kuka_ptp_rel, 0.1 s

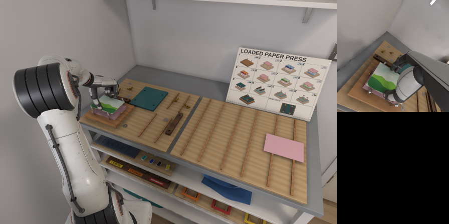R joints -27 12 105 -55 51 61, 637 198 101, 2 0 -100, 93 -36 2, 79, tips 19 17 177, 34 115 178, 9 119 178, -15 61 80, -31 60 72. Torso joints 444. Base. Camera -159 -250 742, 75 12 -66, 11 -99 -5

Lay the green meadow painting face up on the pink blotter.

PTP_REL {A1 0.00, A2 0.56, A3 0.51, A4 -0.57, A5 -0.92, A6 1.37}
GRIP(64.7)
